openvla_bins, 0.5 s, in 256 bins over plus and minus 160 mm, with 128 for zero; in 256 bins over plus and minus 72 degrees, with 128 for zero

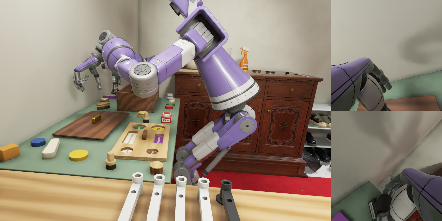R -328 -137 1446, -4 96 27, -19 -27 94, 40, tips 14 19 124, 24 74 125, 6 74 125, -10 42 56. L -342 -98 951, -2 96 29, 96 -6 27, 53, tips 15 5 124, 21 -62 126, 4 -63 125, -10 -41 66. Base. Camera 1072, 4 -96 -27

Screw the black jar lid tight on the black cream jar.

128 126 128 130 86 116 133 128 124 128 128 132 128 128 133 128 128 127 135 128 128 128 128 128 128 140 128 128 128 128 128 128 128 128 128 128 128 128 128 128 128
